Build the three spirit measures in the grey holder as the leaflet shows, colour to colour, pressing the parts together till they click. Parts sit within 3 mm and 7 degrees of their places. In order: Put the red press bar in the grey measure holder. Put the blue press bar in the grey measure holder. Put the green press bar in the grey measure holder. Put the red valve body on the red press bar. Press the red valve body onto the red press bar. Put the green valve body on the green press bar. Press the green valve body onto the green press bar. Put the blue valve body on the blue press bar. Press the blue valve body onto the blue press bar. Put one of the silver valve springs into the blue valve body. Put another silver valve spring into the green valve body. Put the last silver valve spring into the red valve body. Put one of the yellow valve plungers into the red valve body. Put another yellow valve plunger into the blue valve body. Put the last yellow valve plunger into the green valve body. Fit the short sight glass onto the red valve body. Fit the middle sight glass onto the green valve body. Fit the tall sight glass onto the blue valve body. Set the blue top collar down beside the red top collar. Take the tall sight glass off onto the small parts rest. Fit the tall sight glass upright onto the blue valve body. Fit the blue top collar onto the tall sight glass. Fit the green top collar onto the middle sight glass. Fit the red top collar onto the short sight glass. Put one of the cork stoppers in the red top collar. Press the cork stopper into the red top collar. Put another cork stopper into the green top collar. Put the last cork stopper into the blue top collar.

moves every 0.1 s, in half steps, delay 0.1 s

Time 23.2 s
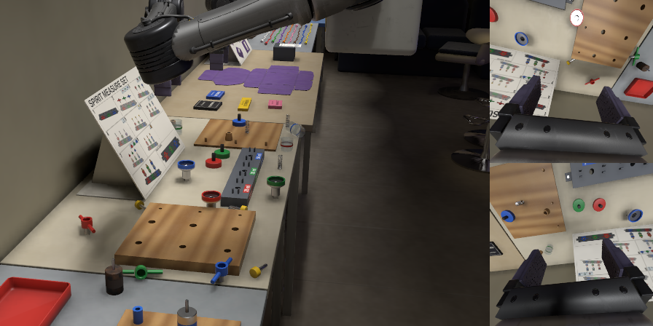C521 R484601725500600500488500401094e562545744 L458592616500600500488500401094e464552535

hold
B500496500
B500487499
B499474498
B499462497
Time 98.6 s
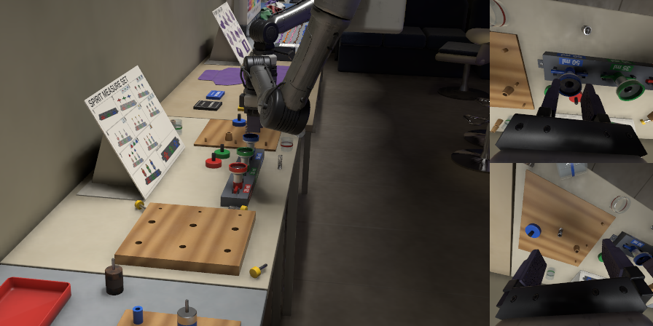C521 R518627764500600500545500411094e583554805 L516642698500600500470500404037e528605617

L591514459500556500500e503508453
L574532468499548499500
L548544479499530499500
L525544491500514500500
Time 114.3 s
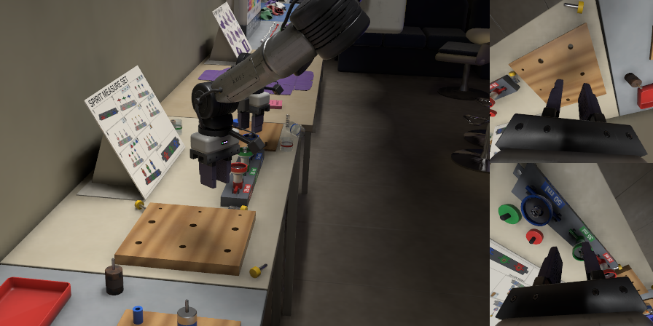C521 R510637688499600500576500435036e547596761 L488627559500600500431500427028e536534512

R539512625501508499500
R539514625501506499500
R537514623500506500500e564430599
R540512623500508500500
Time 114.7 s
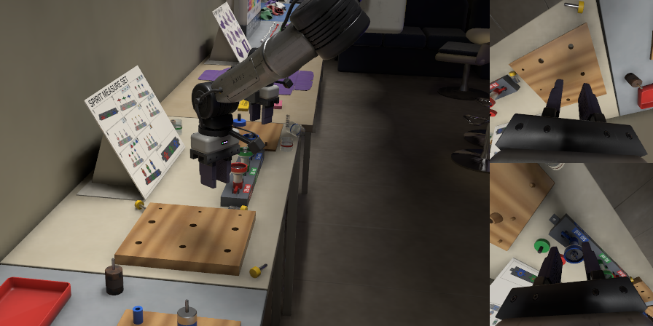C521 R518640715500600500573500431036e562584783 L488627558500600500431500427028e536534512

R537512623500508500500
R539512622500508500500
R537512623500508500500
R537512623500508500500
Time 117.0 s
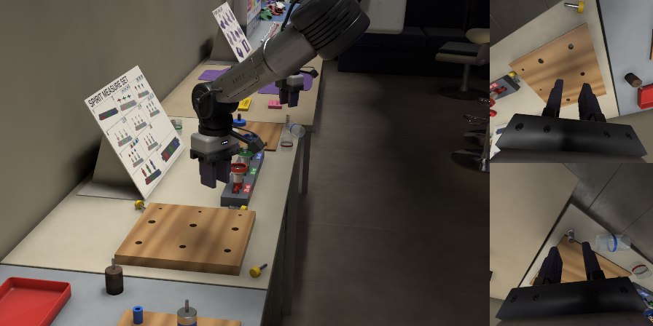C521 R543651796500600500560500420036e585536810 L488627559500600500431500427028e536534512

R500528500
R499554499
R498556496
R500540500
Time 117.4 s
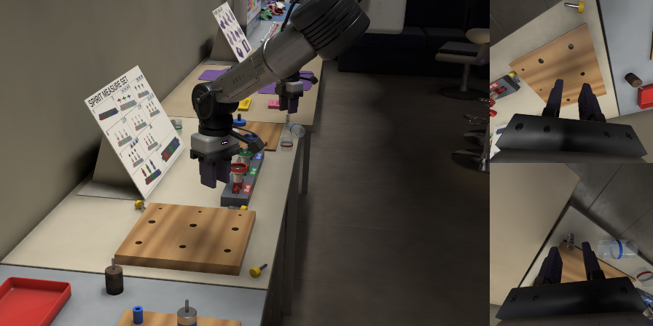C521 R543660795500600499560499420036e585544808 L488627558500600500431500427028e536534512

R500520503
hold
hold
R500500500501500501464
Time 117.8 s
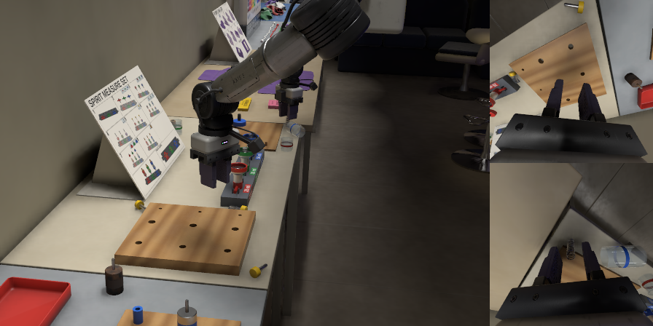C521 R543662796500600500560500420036e585547807 L488627558500600500431500427028e536534512

R500500500
hold
hold
hold
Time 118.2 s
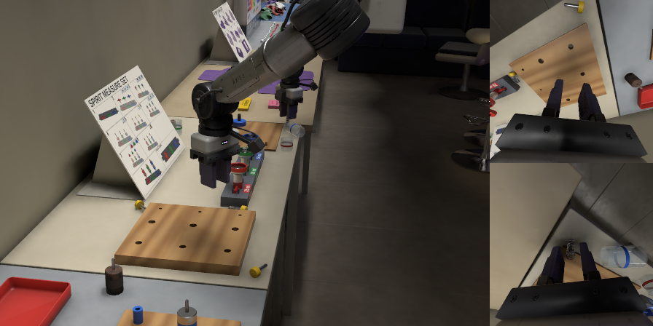C521 R543662796500600500560501420020e585547807 L488627559500600500431500427028e536534512

hold
hold
hold
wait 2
R500472500
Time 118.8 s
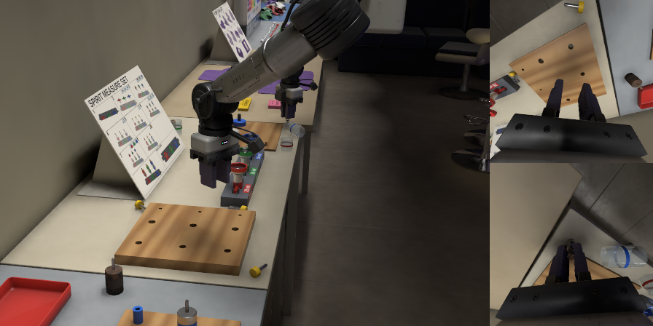C521 R543662796500600500560501420013e585547807 L488627559500600500431500427028e536534512

R499440499
R497410494
R495398479499500499500
R486412445
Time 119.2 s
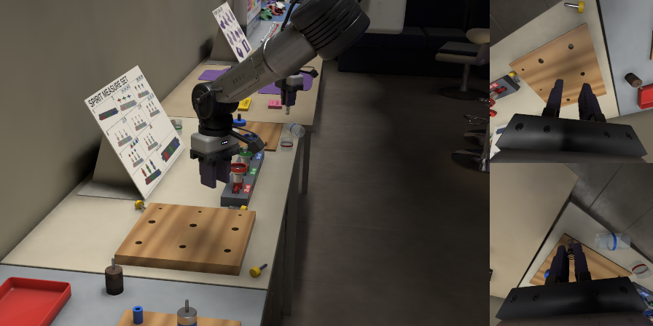C521 R542645794500600501560501420013e586531811 L488627559500600500431500427028e536534512

R475440410
R469468385500502500500
R467488378
R466494376499502499500
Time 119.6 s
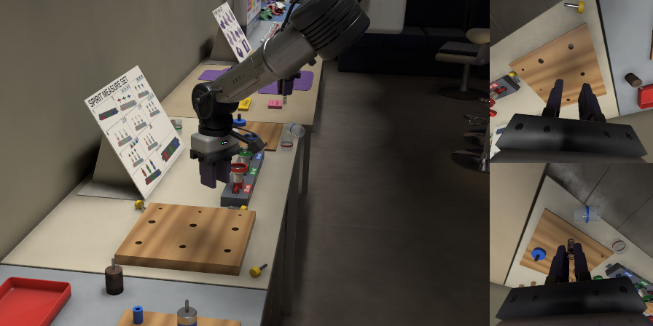C521 R536636771500600501559501419013e584536810 L488627559500600500431500427028e536534512

R464494378497502500500e471590478
R466494379499502501500
R466494379500502500500
R467494378500502500500
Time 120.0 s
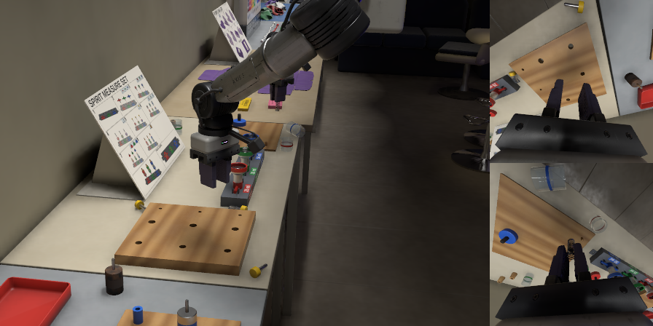C521 R529634745500600500558500418013e577557803 L488627559500600500431500427028e536534512

R466494379500502500500
R467494381500502500500
R467494378500502500500
R466494379500502500500
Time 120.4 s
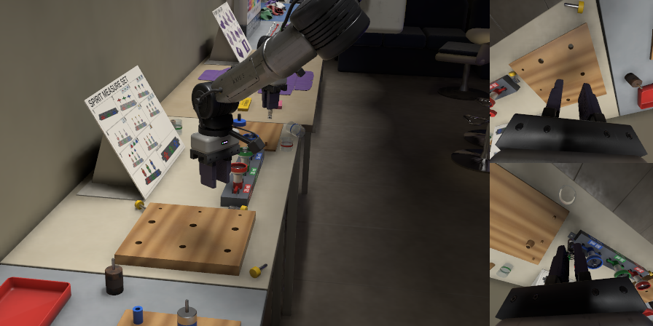C521 R522633718500600500556500417013e565580787 L488627559500600500431500427028e536534512

R466494379500502500500
R467494381
R467494381500502500500e432554394
R467492381
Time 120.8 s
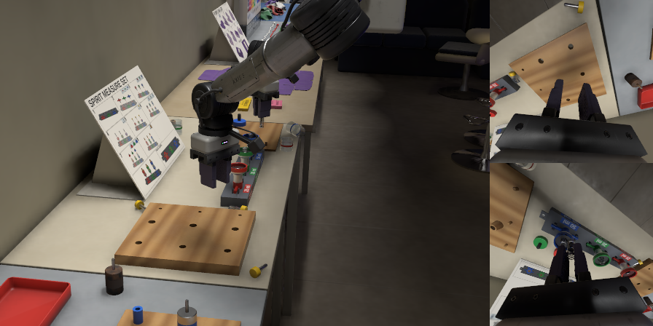C521 R514632692500600500555500417013e551595764 L488627558500600500431500427028e536534512

R466492379499502501500
R467494378
R468494379500502500500
R467492381
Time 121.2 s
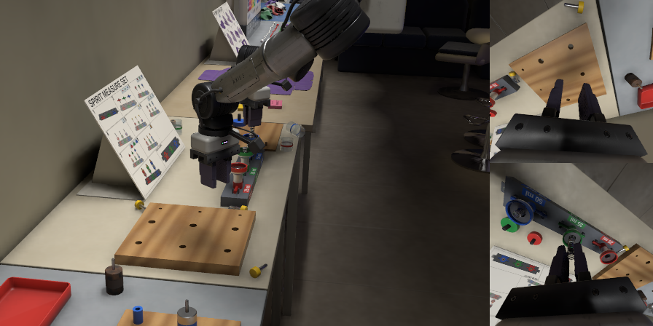C521 R507630666500600500554500416013e539602739 L488627558500600500431500427028e536534512

R467494383500502500500
R469506393
R475520407497502500500
R484534441
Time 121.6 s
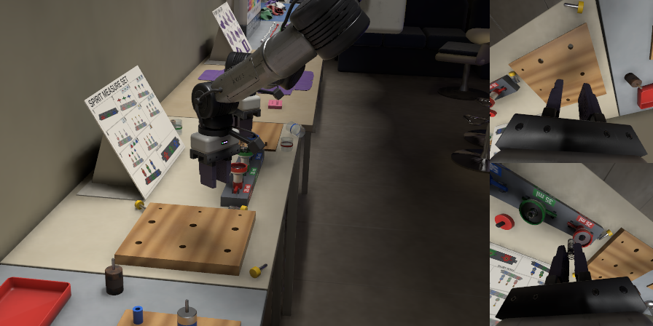C521 R501632642501600500553500415013e532601716 L488627558500600500431500427028e536534512

R492540473
R498530493
hold
hold
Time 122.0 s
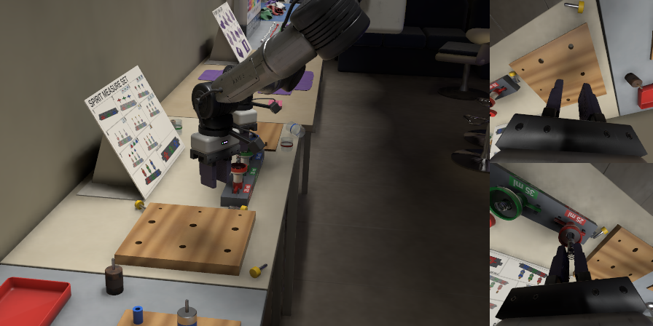C521 R500637638500600500553500415013e532601713 L488627559500600500431500427028e536534512

hold
hold
hold
R499512501
R499526501
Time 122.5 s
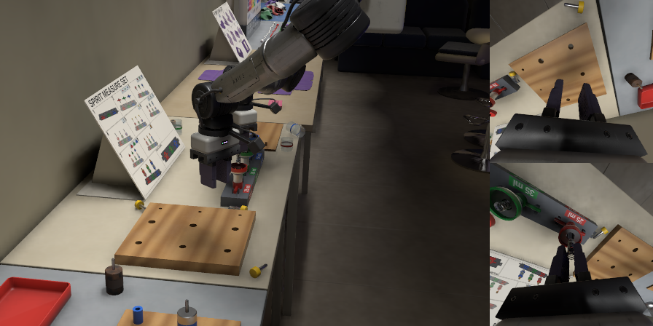C521 R500638638500600500553500415013e533601713 L488627558500600500431500427028e536534512

R499534501e500500503
R500534500
R499534501
R500532500
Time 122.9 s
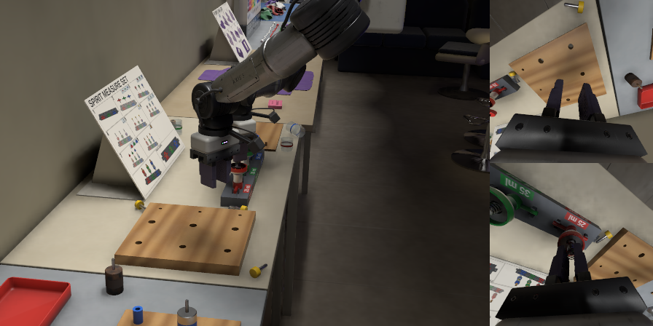C521 R499646639500600500553500415013e533601713 L488627558500600500431500427028e536534512

R500518500
hold
R500500500
hold
R500500500500500500516
R500500500
